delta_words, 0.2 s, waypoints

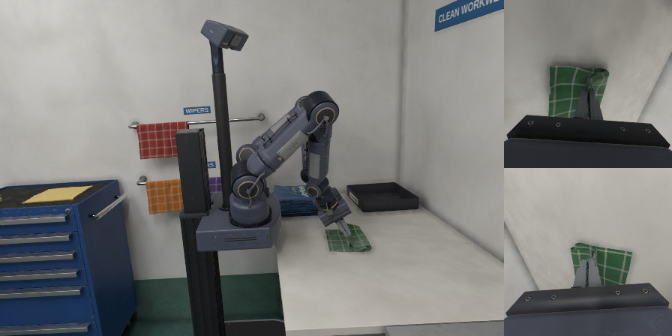R 324 542 1188, 49 87 5, -87 48 7, 3. L 331 541 1329, 48 87 -10, 87 -48 1, 3. Base. Camera 1420, -1 22 98, 100 7 0

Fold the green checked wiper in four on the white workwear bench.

R left 15 down 10 away 6 cw 2 tipright 3 close 3 L left 11 down 10 away 6 cw 1 tipright 3 close 2 B500500500
